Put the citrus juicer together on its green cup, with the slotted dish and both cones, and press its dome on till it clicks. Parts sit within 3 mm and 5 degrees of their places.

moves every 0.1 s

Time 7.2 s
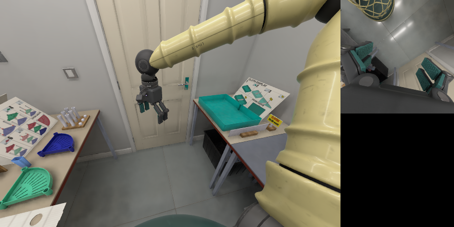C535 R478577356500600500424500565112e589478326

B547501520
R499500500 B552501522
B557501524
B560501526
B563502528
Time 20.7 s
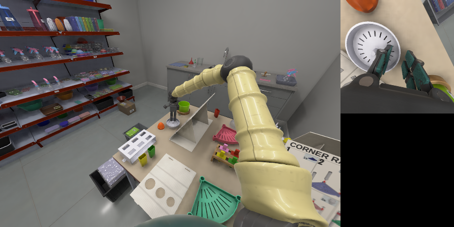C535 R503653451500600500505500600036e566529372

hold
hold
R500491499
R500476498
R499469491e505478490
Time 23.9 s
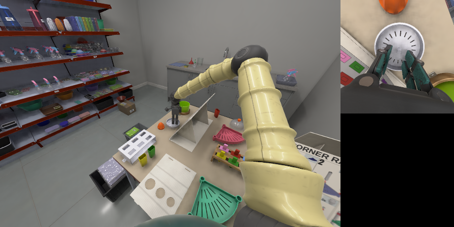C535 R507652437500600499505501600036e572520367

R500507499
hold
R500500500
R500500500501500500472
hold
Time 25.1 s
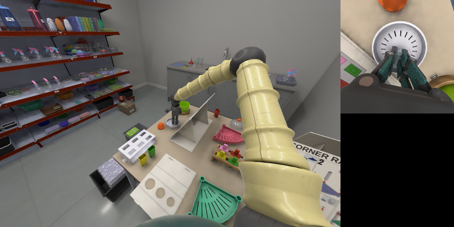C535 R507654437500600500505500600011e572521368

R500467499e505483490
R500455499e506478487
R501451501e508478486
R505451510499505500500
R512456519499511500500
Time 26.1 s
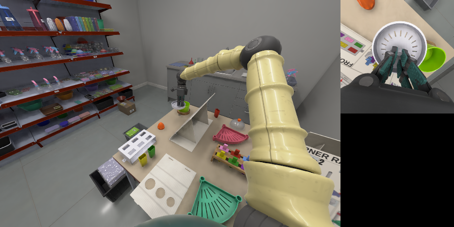C535 R520620457500600499532501595011e576513362

R513499521501512500500
R507499513501507500500
R503500506
R501499503
hold
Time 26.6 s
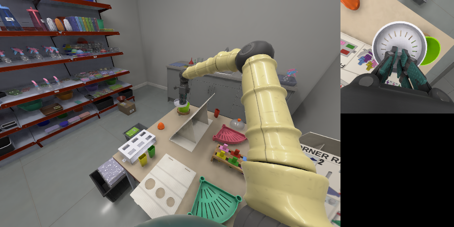C535 R524620464499600500543501590011e574517365

hold
hold
R506499512
R513499525
R517503534
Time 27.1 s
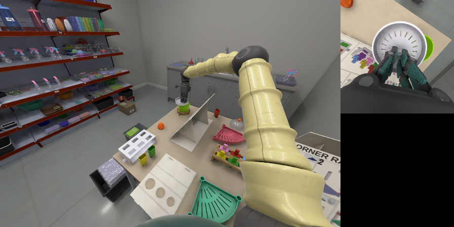C535 R528619472499600500543501590011e574520367

R519506538
R516510535
R512515527
R507519516
R503520507
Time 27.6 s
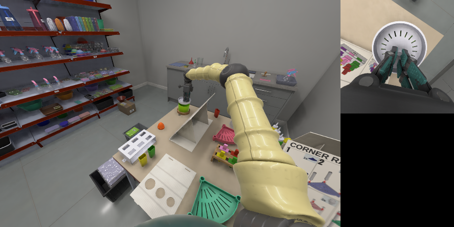C535 R535628487499600499543501590011e567537375

R501516501e496506503
R499511499
R499506499
R499504499
R500504499
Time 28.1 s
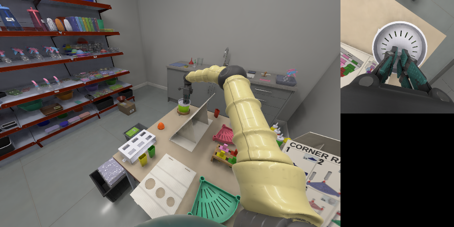C535 R535632487500600500543500590011e566539376

hold
R500503500
hold
R500500500500500500500
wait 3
R499499500500500500500
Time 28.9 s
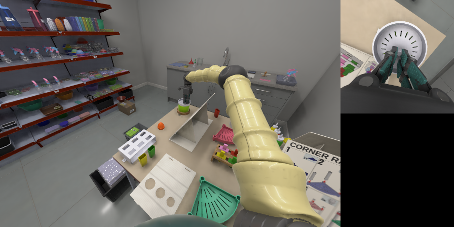C535 R535632487500600501543499591011e566539376

hold
hold
hold
R500500499500500500521
hold
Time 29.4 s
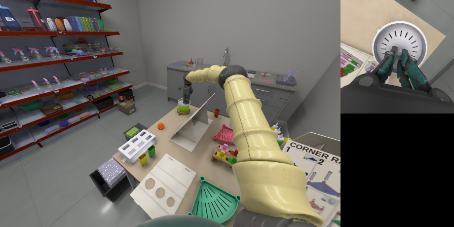C535 R535632487499600501542499591012e567539375

hold
hold
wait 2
R499499500500500500476
hold
hold
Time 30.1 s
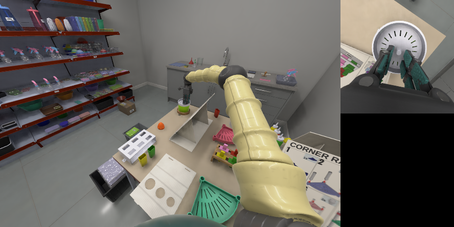C535 R535632487499600501543500591027e566539376

R500499499
hold
hold
R499500499
R499502498
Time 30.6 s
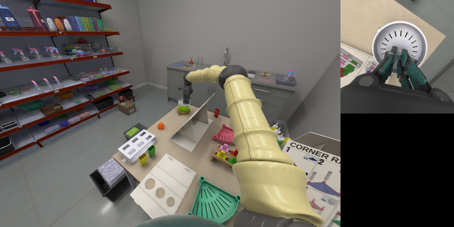C535 R534632487499600501543499591011e567539375

R498503498499500499500
R499504499
R499504500
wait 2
R500500500
hold
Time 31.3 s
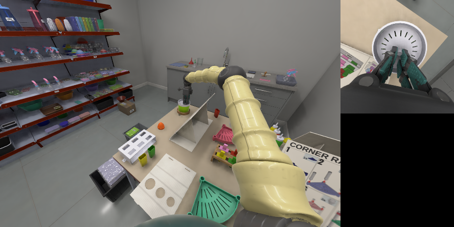C535 R534633487500600500542500591011e566540376

hold
hold
R499500500500500500521
hold
hold
hold
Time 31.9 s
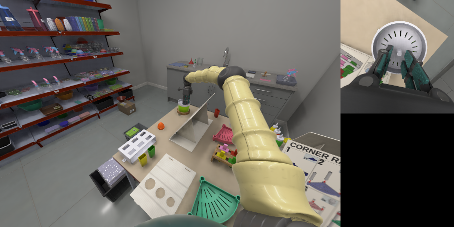C535 R534633487500600500542500591032e566540376

hold
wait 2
R501485498
R504470496
R510458492
R515455489
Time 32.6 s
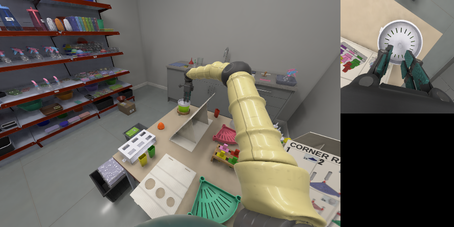C535 R537622485500600500542500591032e570533373

R520454487e519470484
R524456485e521470482
R527457483
R528458482
R528459483
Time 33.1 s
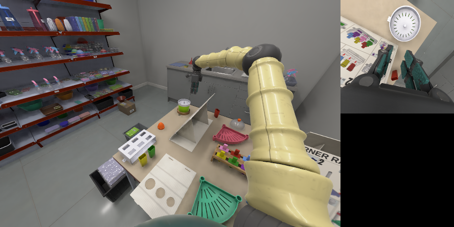C535 R550598477500600501542499591032e583518363

R527461483
R524465485
R521469487e513485485
R517475490
R511482492
